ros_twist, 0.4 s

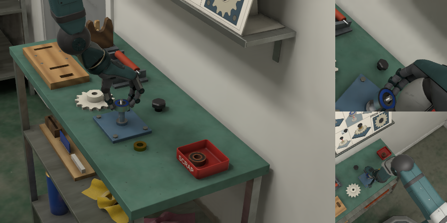R 606 60 72, 3 0 -100, 100 8 3, 34, tips 15 23 124, 24 72 125, 6 71 125. Camera 244 -1117 789, 33 79 -52, 93 -37 3

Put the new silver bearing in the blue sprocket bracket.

twist: {linear: {x: 0.000, y: 0.000, z: -0.076}, angular: {x: 0.00, y: 0.00, z: 0.00}}
gripper: {position: 0.019}
thumb: {thumb_x: 0.000, thumb_y: 0.000, thumb_z: 0.000}
index: {index_x: 0.000, index_y: 0.000, index_z: 0.000}
middle: {middle_x: 0.000, middle_y: 0.000, middle_z: 0.000}
